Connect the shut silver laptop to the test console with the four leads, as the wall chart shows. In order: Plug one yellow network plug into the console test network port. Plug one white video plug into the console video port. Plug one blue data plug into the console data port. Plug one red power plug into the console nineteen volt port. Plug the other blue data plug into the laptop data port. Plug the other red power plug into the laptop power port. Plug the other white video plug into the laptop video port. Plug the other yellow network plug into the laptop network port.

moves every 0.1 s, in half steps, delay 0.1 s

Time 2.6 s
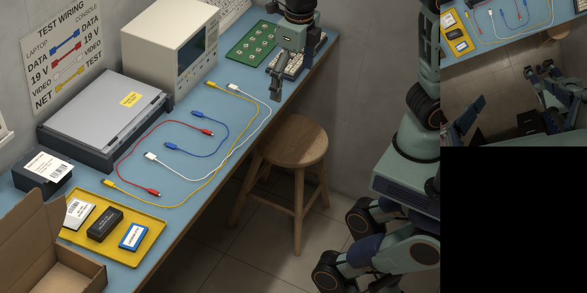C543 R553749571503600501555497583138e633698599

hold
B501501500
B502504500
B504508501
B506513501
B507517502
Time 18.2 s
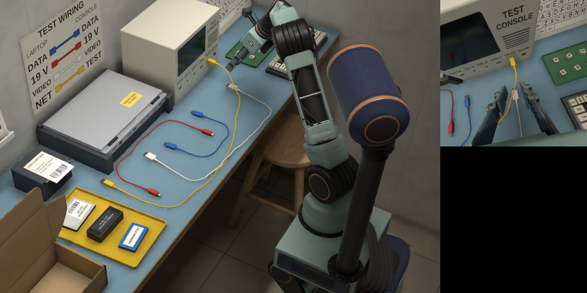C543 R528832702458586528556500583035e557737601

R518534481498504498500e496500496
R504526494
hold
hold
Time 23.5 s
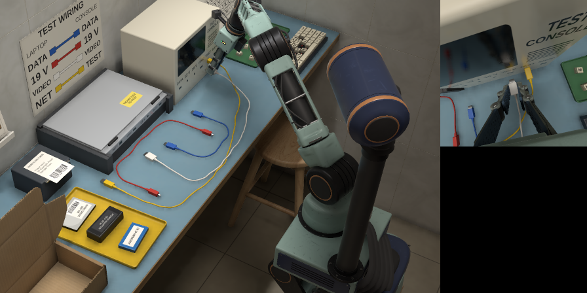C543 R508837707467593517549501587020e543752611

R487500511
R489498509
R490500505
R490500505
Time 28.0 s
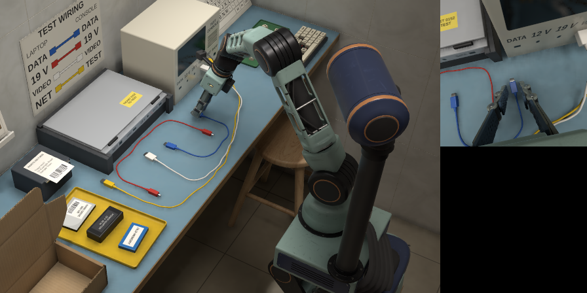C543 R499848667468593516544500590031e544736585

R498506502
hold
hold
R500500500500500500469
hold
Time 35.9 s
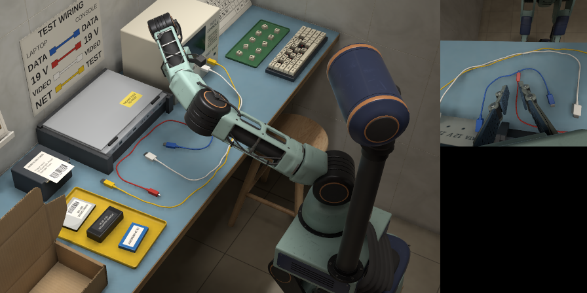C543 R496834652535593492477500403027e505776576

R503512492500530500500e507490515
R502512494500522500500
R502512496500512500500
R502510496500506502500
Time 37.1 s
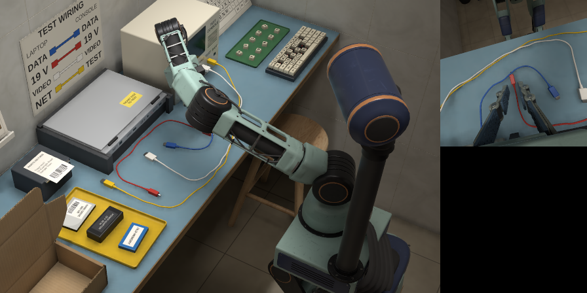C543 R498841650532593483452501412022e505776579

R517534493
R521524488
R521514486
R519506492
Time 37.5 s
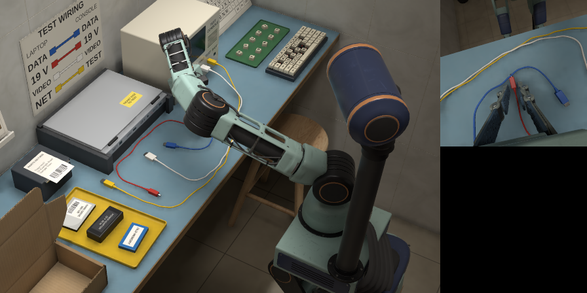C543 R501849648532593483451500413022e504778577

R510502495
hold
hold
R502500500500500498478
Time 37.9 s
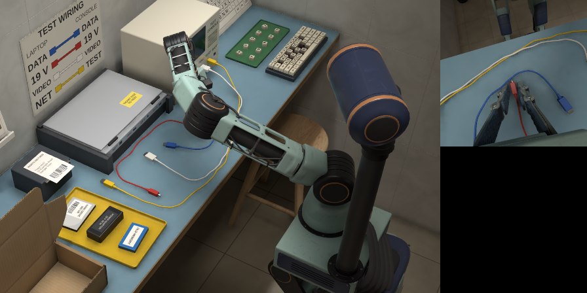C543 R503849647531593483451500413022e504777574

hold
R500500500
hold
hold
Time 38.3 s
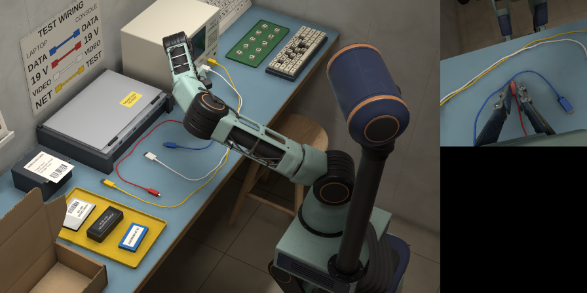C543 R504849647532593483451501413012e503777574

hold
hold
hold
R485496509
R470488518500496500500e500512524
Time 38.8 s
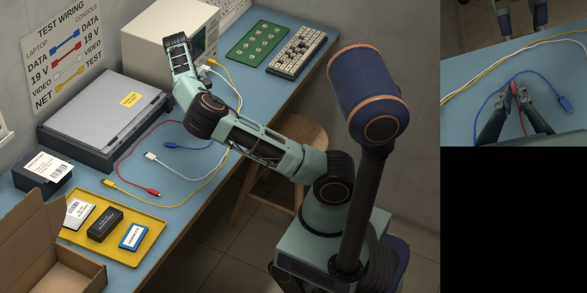C543 R504849647532593483451501413012e503777574

R468478523500480500500e500508520
R474470526500460502500
R482466527500450502500
R488468525500446500500
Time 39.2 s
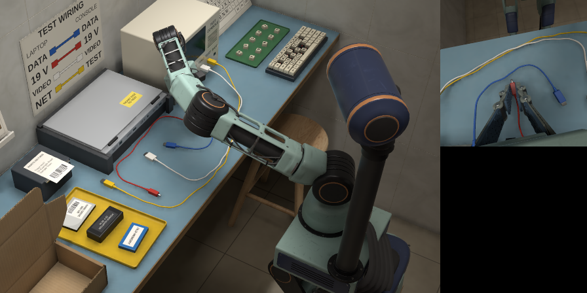C543 R497844652535593489470500405012e504777578

R496470524500444500500
R502472522500444500500
R504474522500444500500e506476470
R506476523500444500500e508474471
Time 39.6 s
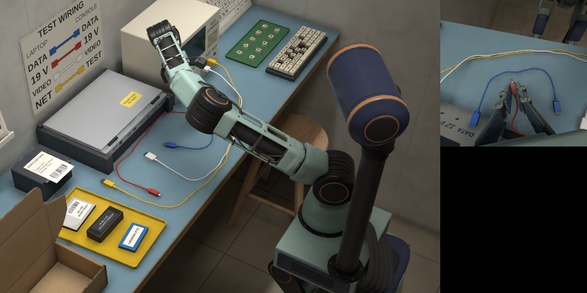C543 R496838657536593502506500400012e506773575

R508478525500444500500e512468471
R510480523500444500500e514466471
R510482523502444500500
R510484523502444500500
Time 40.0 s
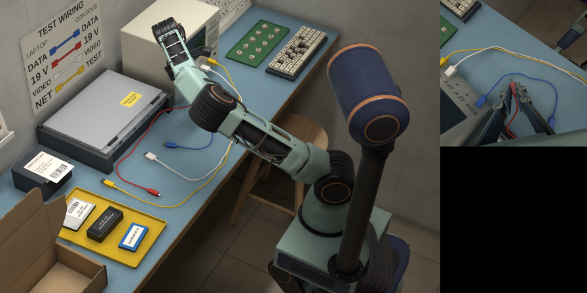C543 R498833663531593518552500415012e509764568

R512486523500444500500
R512486523500446500500
R512488523500446500500
R514490523500444500500
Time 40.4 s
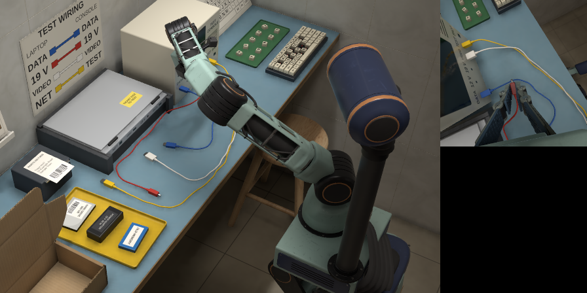C543 R500830667522593528579500439012e514757565

R514492523500444500500
R514494525500444500500
R514494525500444500500e549458518
R514496525500444500500e550460522
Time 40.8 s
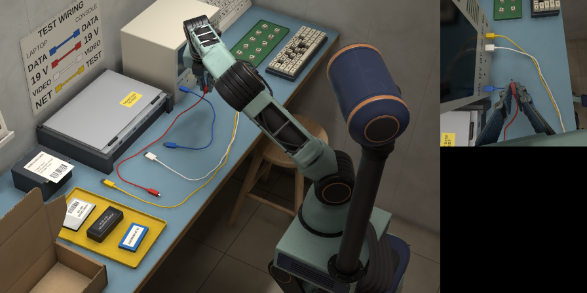C543 R503829673508593535598500478012e524746567

R514498525500444502500e554462531
R514500527500444502500e555466537
R514502527500444500500
R514504529502444500500
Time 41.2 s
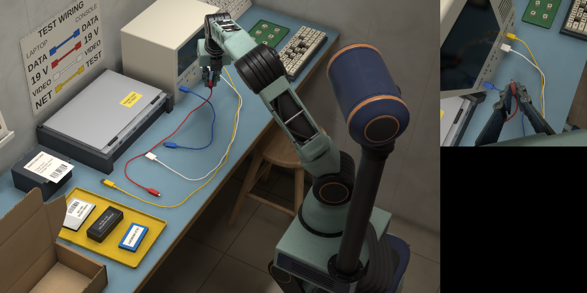C543 R506829678493594535598500520012e535738573

R511506531502444500500
R509508531500444500500
R505512531500446500500
R505516531500452502500
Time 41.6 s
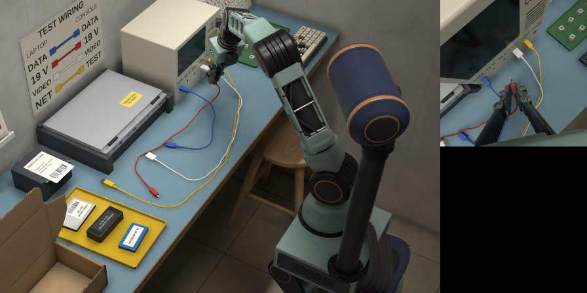C543 R509830685479594529581500559012e544736585

R500516526500456502500
R496516524500464500500
R494512520502472500500
R491512515502478500500
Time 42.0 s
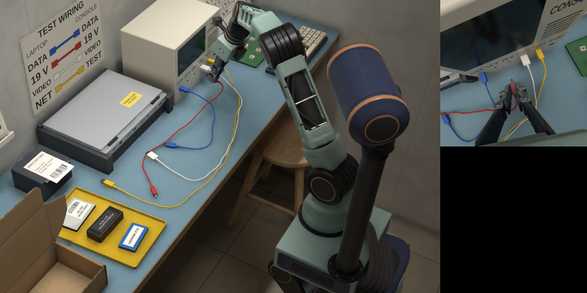C543 R509834691470594519555501584012e547740598

R484512519500488500500
R478516522500496500500
R476514522
R481508514
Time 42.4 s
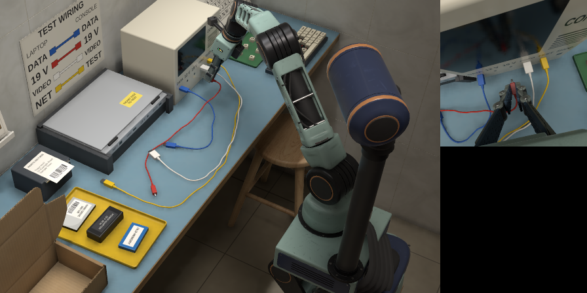C543 R506837695469594516548501588012e546743602

R489504507
hold
hold
hold
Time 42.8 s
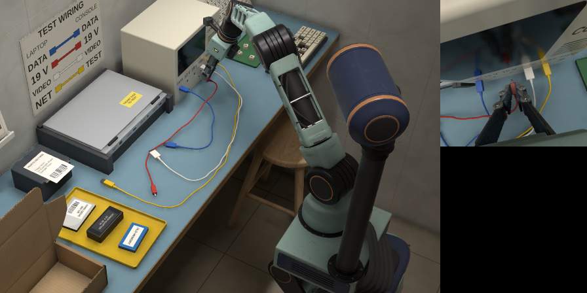C543 R503838697469593517548500588012e544745604

hold
R496498506
R489496511
R487498511
R487500507
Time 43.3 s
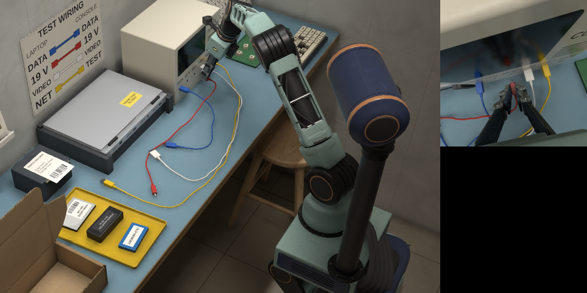C543 R502837698469593517548500588012e544746605

R490500505
R490500505
R487500507e488512505
R485500509
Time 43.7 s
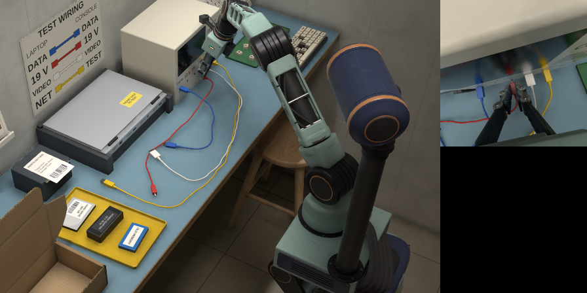C543 R499837700469593517548500588012e542749606

R481500510
R479500510
R481500510
R490500505
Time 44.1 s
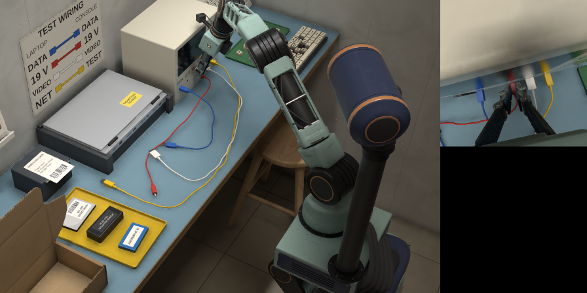C543 R497837701470594516548500588012e541751607

R496500502
R502500498
R504500498
hold
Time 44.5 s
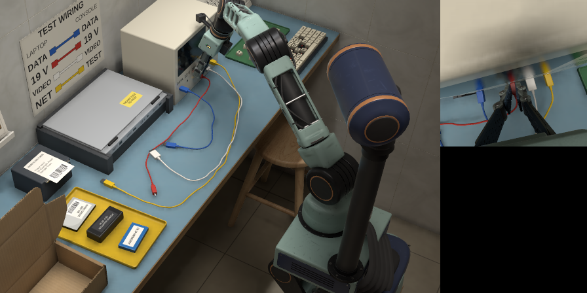C543 R497837701469593517548500588012e541750607

hold
R502500498500500500511
hold
hold
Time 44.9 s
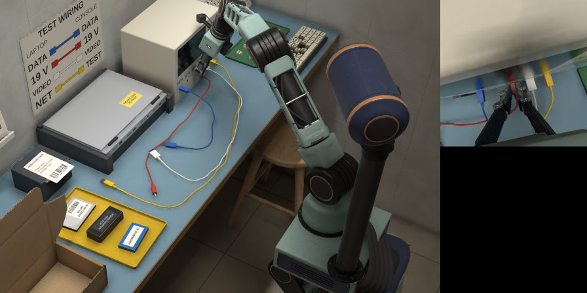C543 R498838701468593517548500588014e541749607

hold
R504490498
R510472495
R510464475500498500508
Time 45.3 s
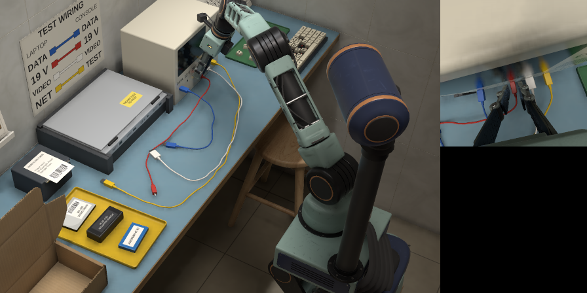C543 R498836701468593517548500588023e542749606

R503466446498496500500
R493474421498494500500
R486482406500490498500
R484490402500488498500
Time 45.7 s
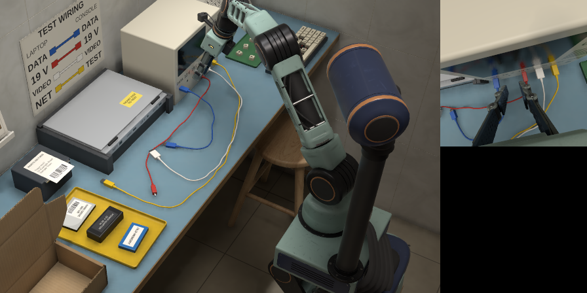C543 R498829687467593516545500589031e545741597

R482494402498486500500
R482498402498484500500e523470444
R480502398498484500500
R478504398498484498500
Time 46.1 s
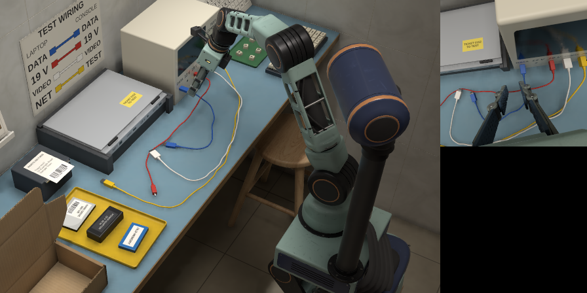C543 R494828666466593513535500594031e551732583

R478506402498484498500
R476512402498484500500
R476516404498486500500
R475520414498488500500
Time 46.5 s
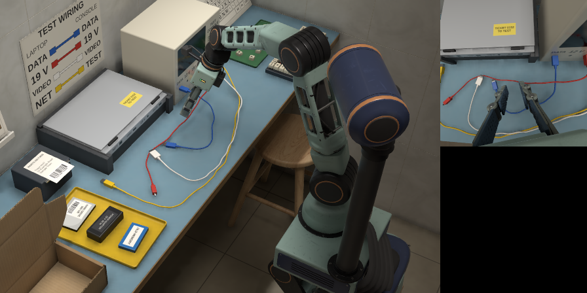C543 R489831641465593508523500597031e560726572

R478526428498490500500
R482530450498494500500
R488528471
R493520487
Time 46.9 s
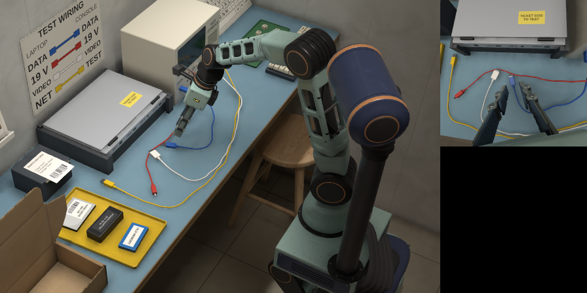C543 R485836630465593506518500598031e561725570

hold
hold
hold
hold
R494516501
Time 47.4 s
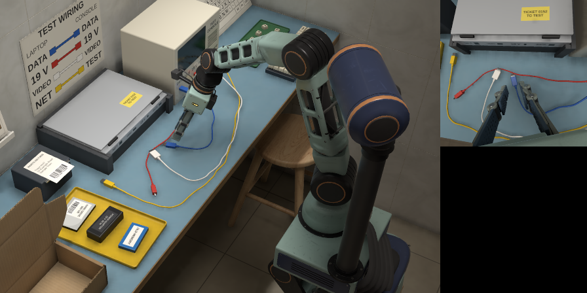C543 R485838629465593506518501598031e560726570

R486532505
R482542504
R484542505502500500500
R488534503
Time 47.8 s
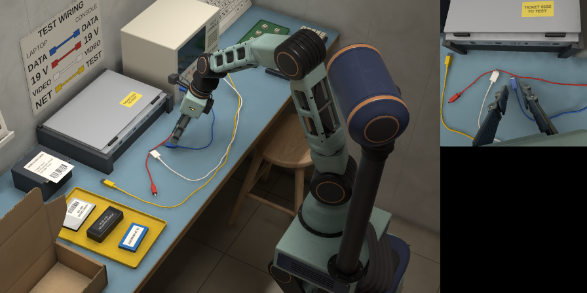C543 R482844630465594505518501598031e555728572

R492524501
R494514501
hold
R500502500
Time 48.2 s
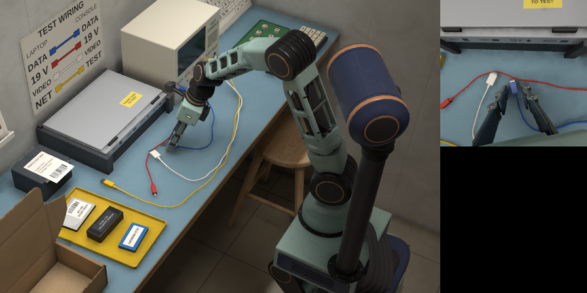C543 R480850630465593506518500598031e550730574

R500500500500500500469
hold
hold
hold
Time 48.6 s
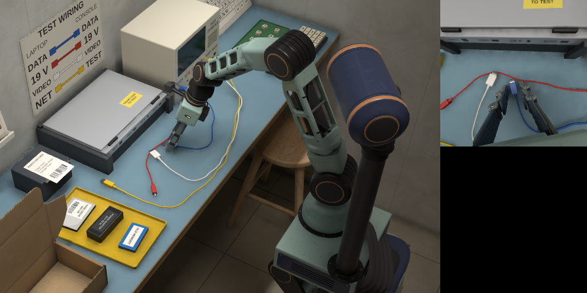C543 R480850630465593506518500598023e550730574

hold
hold
R500498500
R502486502
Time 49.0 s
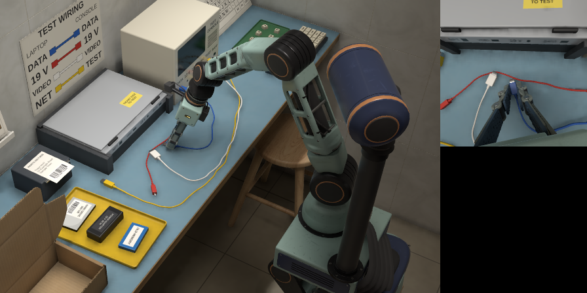C543 R480850630465593506518500598016e550730574

R503474508
R506466523500504500500
R509466539500512500500
R511468555500520500500e492502499
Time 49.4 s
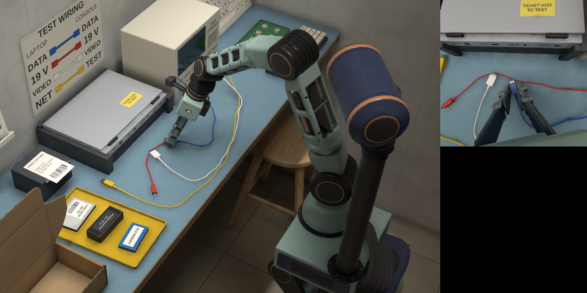C543 R481844634465593507520500598016e552729573

R510472567500526500500
R502478568500528500500
R498484566500528500500
R489490555500522500500
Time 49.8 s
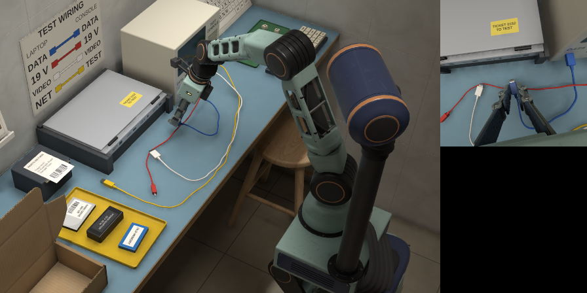C543 R482838648467594513539501592016e548731575

R484494545502516500500
R482498529502508500500
R485500517502504500500
R491500507500502500500
